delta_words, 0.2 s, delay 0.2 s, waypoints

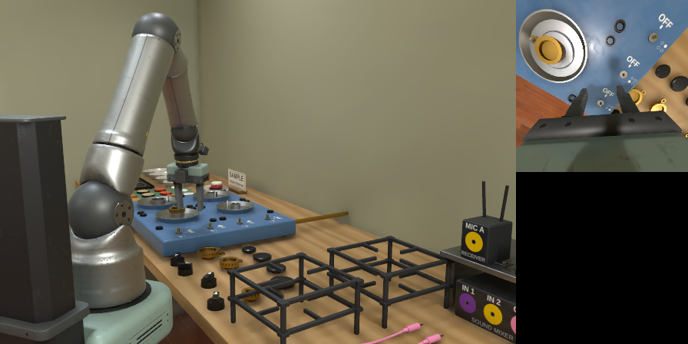R -197 334 1367, 3 100 7, 93 0 -36, 54. Base. Camera 1307, 0 17 99, 100 1 0

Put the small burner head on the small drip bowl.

R right 43 down 11 near 82 tipaway 2 cw 37 tipright 2 B500500501
